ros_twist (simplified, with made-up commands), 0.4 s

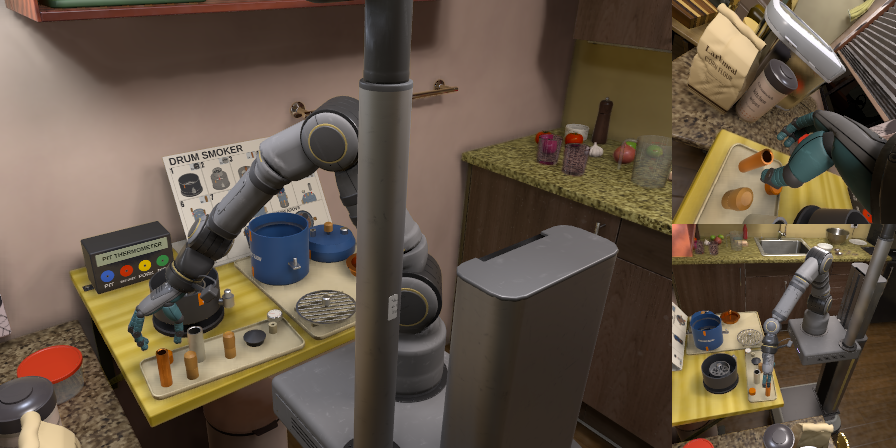R 368 302 100, 1 0 -100, 39 92 0, 43, tips 13 11 105, 20 67 106, 5 67 105. Base. Camera -489 519 718, 74 -52 -43, -57 -82 0

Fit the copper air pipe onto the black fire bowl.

twist: {linear: {x: -0.002, y: 0.001, z: -0.002}, angular: {x: 0.00, y: 0.00, z: 0.00}}
gripper: {position: 0.043}
thumb: {thumb_x: 0.000, thumb_y: 0.000, thumb_z: 0.000}
index: {index_x: 0.000, index_y: 0.000, index_z: 0.000}
middle: {middle_x: 0.000, middle_y: 0.000, middle_z: 0.000}
cmd_vel: {linear: {x: 0.000, y: 0.000}, angular: {z: 0.000}}
